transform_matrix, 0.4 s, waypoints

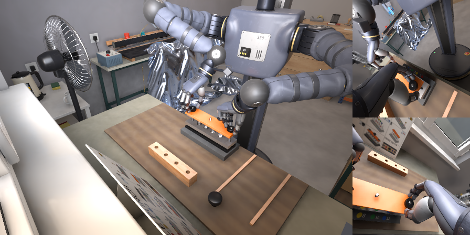R 442 -100 134, 0 0 -100, 89 -46 0, 32, tips 14 23 124, 23 70 125, 6 69 124, -10 42 58, -22 41 52. L 480 85 133, 0 1 -100, 63 77 1, 33, tips 17 -22 124, 24 -70 125, 7 -71 126, -10 -42 58, -22 -41 53. Base. Camera 1083 280 596, -67 -48 -57, -58 81 -1
right matrix: 0.465 0.886 -0.005 0.442 0.886 -0.465 0.000 -0.100 -0.002 -0.004 -1.000 0.134; gripper: 0.032; thumb: 0.014 0.023 0.124; index: 0.023 0.070 0.125; middle: 0.006 0.069 0.124; ring: -0.010 0.042 0.058; little: -0.022 0.041 0.052
left matrix: -0.773 0.635 0.000 0.480 0.634 0.773 0.008 0.085 0.005 0.006 -1.000 0.133; gripper: 0.033; thumb: 0.017 -0.022 0.124; index: 0.024 -0.070 0.125; middle: 0.007 -0.071 0.126; ring: -0.010 -0.042 0.058; little: -0.022 -0.041 0.053
base: 0.000 0.000 0.000

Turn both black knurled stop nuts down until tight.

right matrix: -0.095 0.996 0.004 0.441 0.996 0.095 -0.004 -0.101 -0.004 0.004 -1.000 0.135; gripper: 0.033; thumb: 0.014 0.022 0.124; index: 0.024 0.072 0.125; middle: 0.006 0.071 0.125; ring: -0.010 0.039 0.064; little: -0.022 0.039 0.059
left matrix: -0.994 0.111 -0.003 0.479 0.111 0.994 -0.004 0.085 0.002 -0.005 -1.000 0.133; thumb: 0.015 -0.022 0.124; index: 0.024 -0.071 0.126; ring: -0.010 -0.040 0.064; little: -0.022 -0.040 0.058
